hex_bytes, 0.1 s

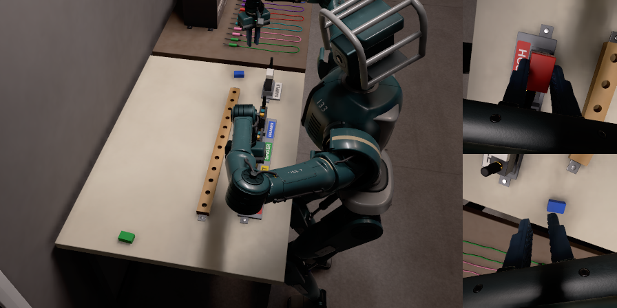R 91 942 1404, 1 100 0, -91 1 -42, 19. L 55 1010 792, 6 93 -35, -98 13 17, 25. Base. Camera 1995, 1 75 66, 100 -1 0

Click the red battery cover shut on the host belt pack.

800800800800800800D2A7E780E823800800800FEA800800800
